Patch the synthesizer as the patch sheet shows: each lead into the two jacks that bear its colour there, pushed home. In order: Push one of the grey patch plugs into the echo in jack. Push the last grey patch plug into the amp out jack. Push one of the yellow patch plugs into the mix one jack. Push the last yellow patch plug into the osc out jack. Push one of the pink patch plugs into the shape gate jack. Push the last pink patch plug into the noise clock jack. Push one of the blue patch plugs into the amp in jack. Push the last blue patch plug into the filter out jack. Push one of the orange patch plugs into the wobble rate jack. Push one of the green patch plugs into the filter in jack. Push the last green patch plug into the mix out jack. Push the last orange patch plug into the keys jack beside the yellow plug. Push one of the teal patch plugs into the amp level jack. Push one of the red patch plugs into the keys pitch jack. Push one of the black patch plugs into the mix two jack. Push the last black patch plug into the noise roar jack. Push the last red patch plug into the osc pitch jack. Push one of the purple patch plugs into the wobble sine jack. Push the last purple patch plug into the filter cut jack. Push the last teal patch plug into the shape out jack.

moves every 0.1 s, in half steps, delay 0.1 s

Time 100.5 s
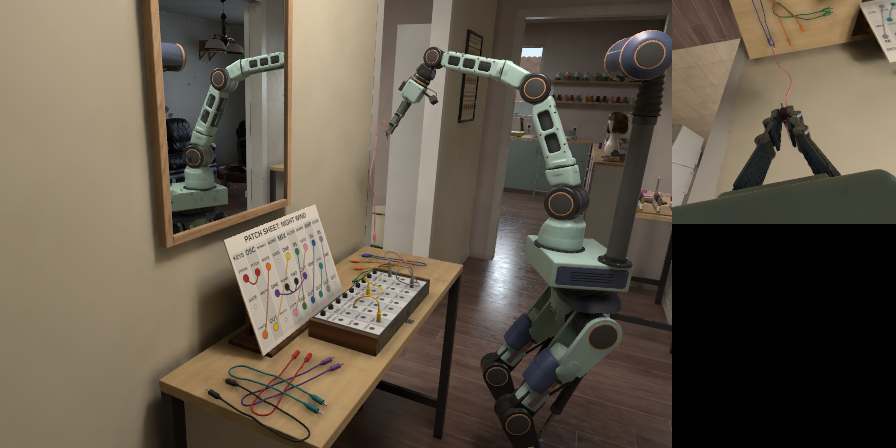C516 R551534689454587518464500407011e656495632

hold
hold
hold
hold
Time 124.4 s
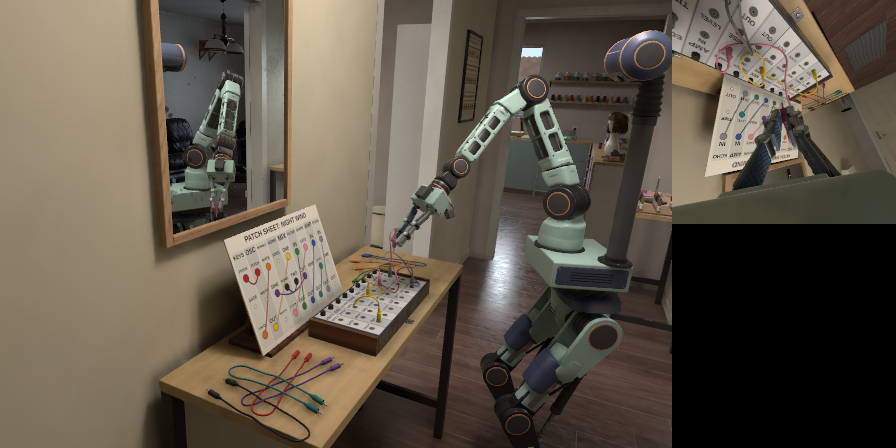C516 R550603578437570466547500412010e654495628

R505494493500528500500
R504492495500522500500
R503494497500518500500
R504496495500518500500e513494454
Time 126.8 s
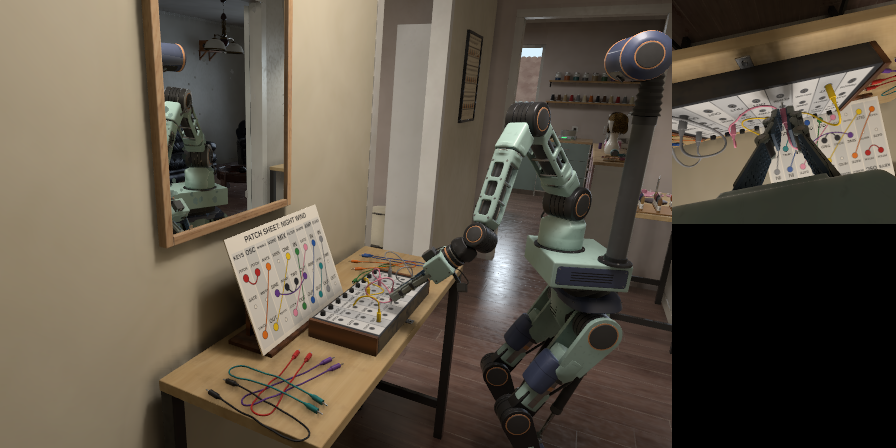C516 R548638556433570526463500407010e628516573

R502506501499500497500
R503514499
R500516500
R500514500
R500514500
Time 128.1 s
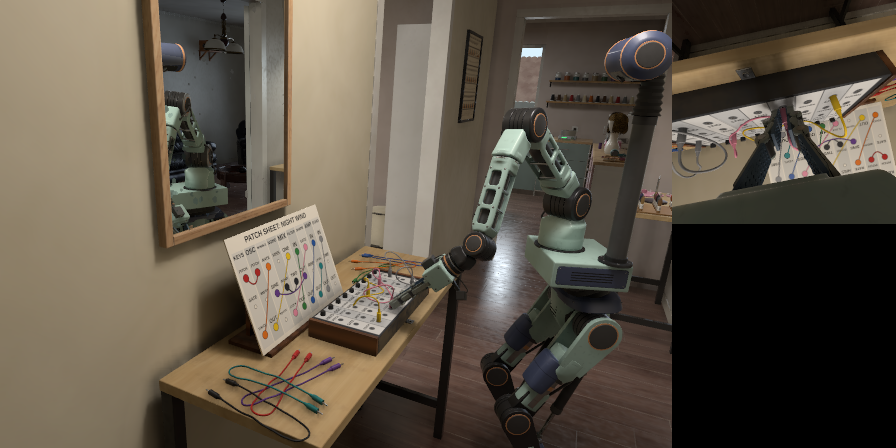C516 R549644556433569526463499407010e625520570

R501524498
hold
hold
R503508499499500497500
R501498498
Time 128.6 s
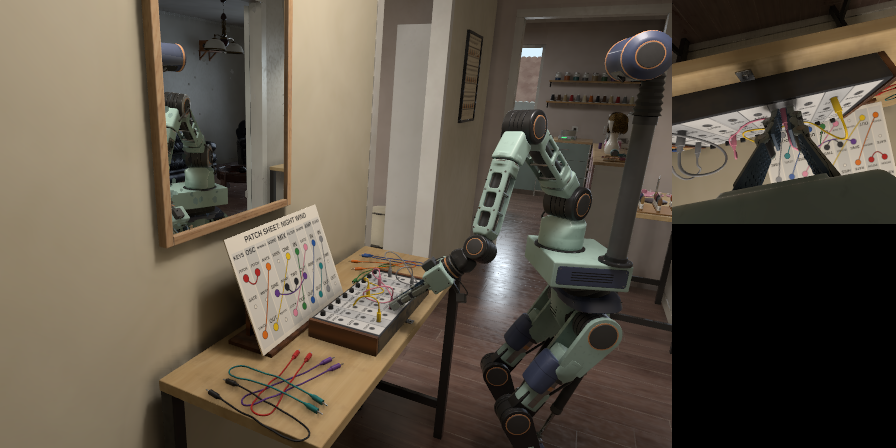C516 R548645556432569527463499407010e625521570

R501496498500500500500
hold
hold
R501496498500500500510
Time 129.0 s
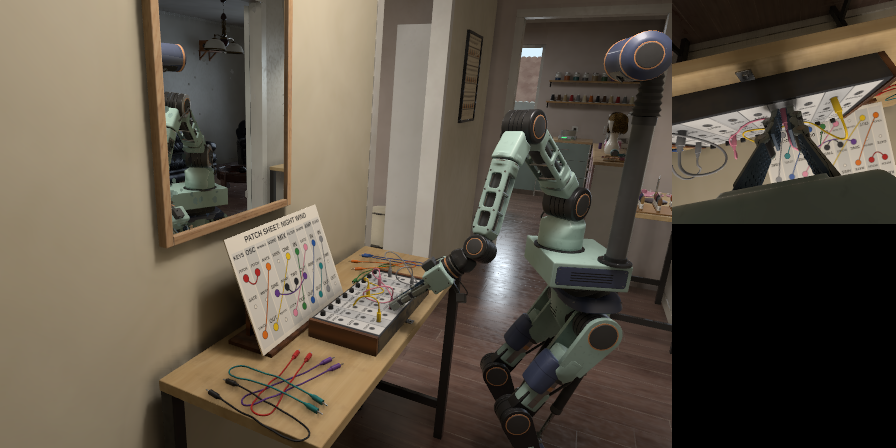C516 R548645556433569527463500407010e625520570

R501496498500500500508
hold
hold
hold
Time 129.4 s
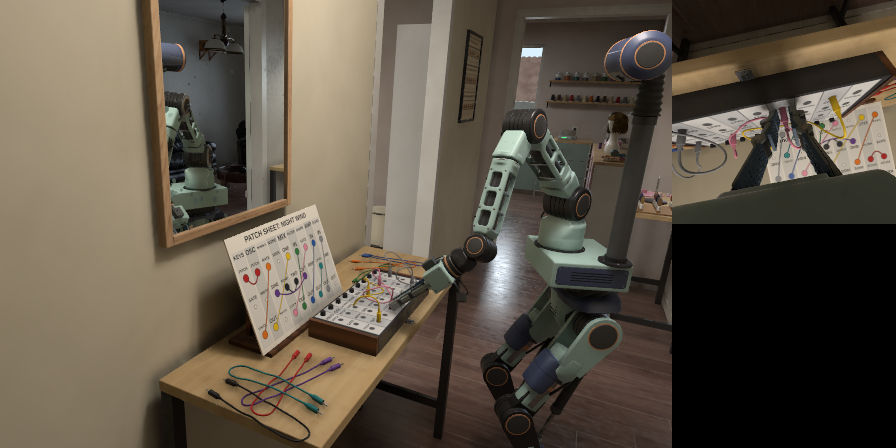C516 R549644556433569527463500407019e626520570

hold
R499484502500500500505
R499464502
R500438504498502499500
R499422508499504497500
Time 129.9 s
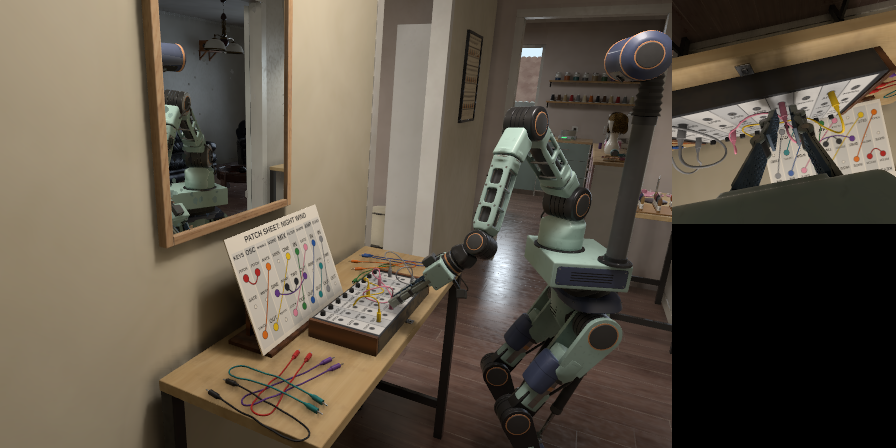C516 R548639556433569527463499407024e629515573

R495428519498512495500
R490444532495522492500
R485458544492530486500
R485470550492532486500
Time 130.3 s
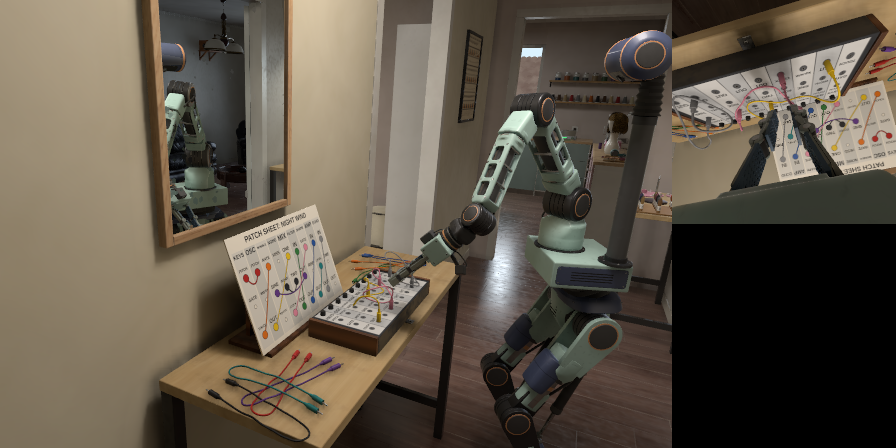C516 R547624561440573532452499412024e632509581

R484476554491534486500
R486480554491534486500
R489482558490534488500
R490482558487536489500
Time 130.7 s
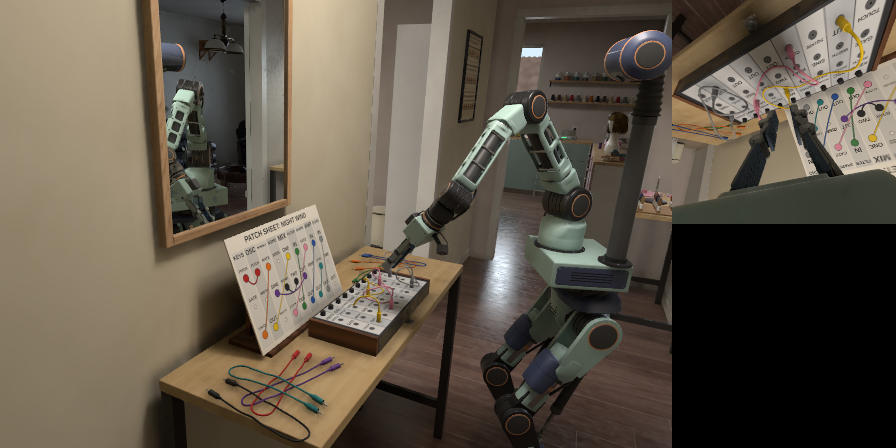C516 R544619573457581540431499427024e629509588

R490482560486536491500
R488484560486534491500
R490486560486534491500
R492488561486534492500
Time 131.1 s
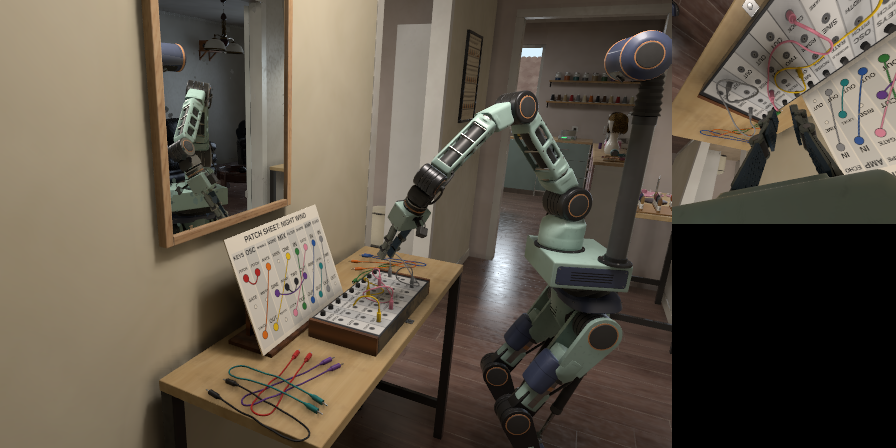C516 R541615585475588540415499448024e625510596

R493490562486534492500
R495490562485534494500
R495492564484536496500
R495492564484536496500
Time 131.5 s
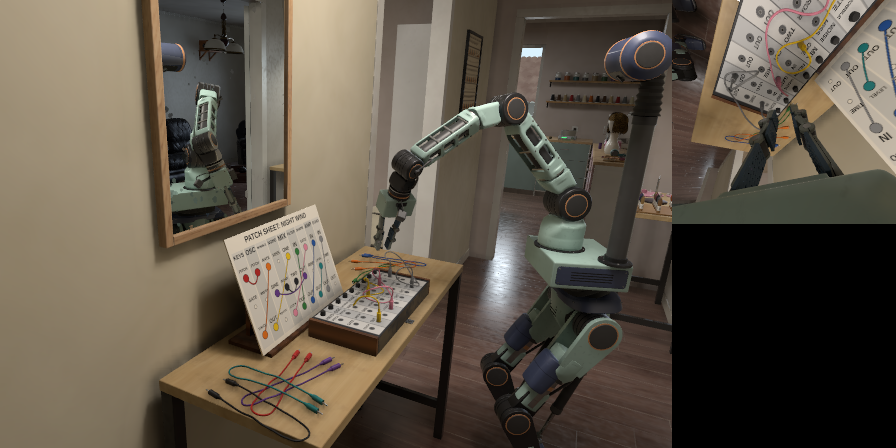C516 R540613599489593534404499472024e622511604

R495494562484534496500e487512555
R497496563484534498500e489512569
R500496566483534500500e495512573
R501498565482534502500e500512573
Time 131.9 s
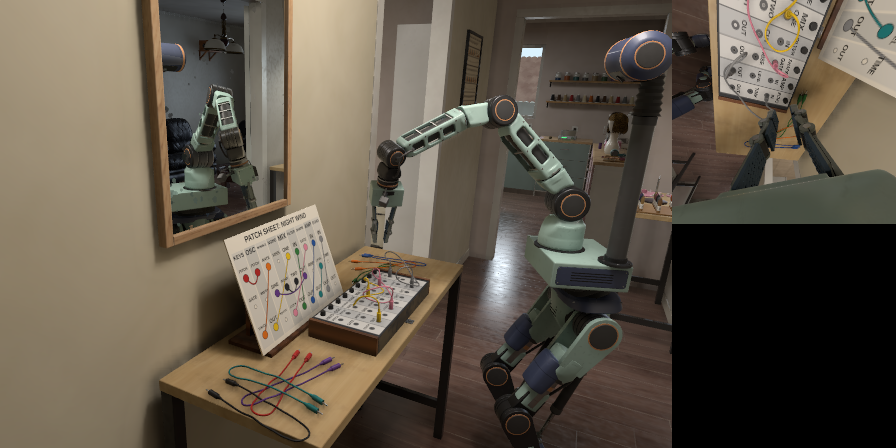C516 R539611613499597524400499498024e620514618

R501498565484534502500e504514574
R499498564484534502500e504514572
R501500565484536502500e508516574
R503502565483534504500e514516574
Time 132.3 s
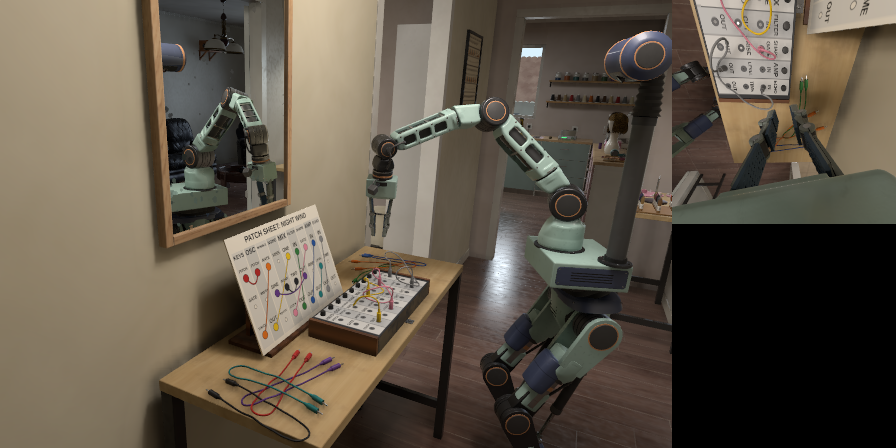C516 R539611627502599511403499525024e621517634

R505506564485534507500e521516572
R505506564485534507500e527516575
R506508562485534507500e530518573
R505508564486536509500e535518571
